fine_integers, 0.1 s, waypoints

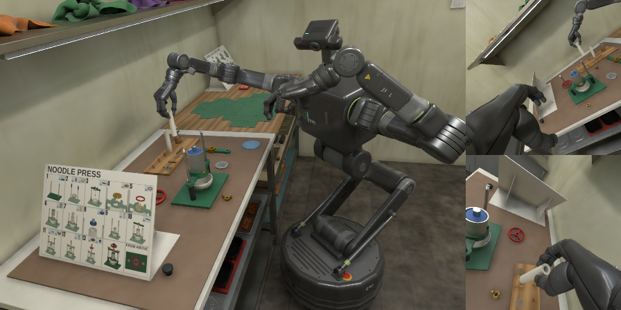R 608 -348 267, 0 0 -100, 94 34 0, 13, tips 16 32 124, 24 61 125, 6 59 125, -10 43 56, -22 42 51. L 440 235 384, 22 -20 -96, -71 64 -30, 66, tips 15 -6 124, 24 -87 125, 7 -88 125, -10 -41 66, -21 -39 60. Base. Camera 922 914 736, -37 -80 -48, -88 47 -10
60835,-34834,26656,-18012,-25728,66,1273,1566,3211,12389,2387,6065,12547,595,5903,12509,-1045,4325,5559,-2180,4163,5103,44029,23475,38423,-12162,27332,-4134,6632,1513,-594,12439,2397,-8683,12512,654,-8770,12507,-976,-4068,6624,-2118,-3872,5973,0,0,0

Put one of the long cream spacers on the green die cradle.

60085,-32265,28597,-17674,-25949,62,0,1648,4588,11967,2303,5439,12324,583,5228,12200,-1068,4298,5551,-2093,4070,5206,44033,23425,38443,-12160,27328,-4143,6693,1425,-548,12438,2395,-8699,12512,650,-8850,12505,-979,-4073,6623,-2096,-3865,5977,7,-4,4
